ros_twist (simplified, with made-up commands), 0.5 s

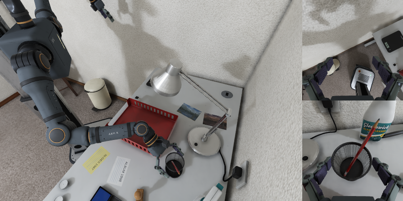R 529 -639 61, 45 -68 -58, -83 -56 0, 106. L 424 344 402, 41 15 -90, 34 -94 0, 106. Camera 403 -836 734, 15 67 -73, 95 -29 -7

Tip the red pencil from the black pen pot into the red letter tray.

right_twist: {linear: {x: 0.001, y: -0.001, z: -0.002}, angular: {x: 0.00, y: 0.00, z: 0.00}}
right_gripper: {position: 0.072}
left_twist: {linear: {x: 0.000, y: 0.000, z: 0.000}, angular: {x: 0.00, y: 0.00, z: 0.00}}
left_gripper: {position: 0.106}
